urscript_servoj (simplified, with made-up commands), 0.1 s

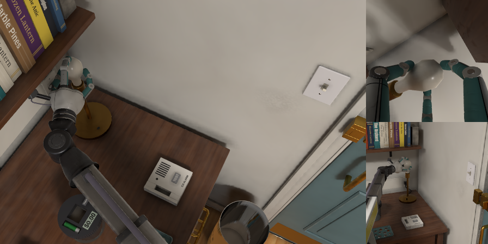R joints -69 153 160 90 41 -30, 535 819 317, 88 47 0, 41 -76 50, 58, tips 0 -36 145, 31 18 146, -33 20 146. Torso joints 595. Camera 84 285 1161, 46 18 -87, 44 -90 4
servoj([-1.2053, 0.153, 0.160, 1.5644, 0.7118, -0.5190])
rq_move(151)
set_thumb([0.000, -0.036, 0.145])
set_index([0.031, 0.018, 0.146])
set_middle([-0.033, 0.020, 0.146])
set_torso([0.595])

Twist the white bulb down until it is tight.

servoj([-1.2646, 0.182, 0.188, 1.5772, 1.0679, -0.5309])
rq_move(177)
set_thumb([0.000, -0.008, 0.134])
set_index([-0.006, -0.003, 0.125])
set_middle([0.004, -0.004, 0.125])
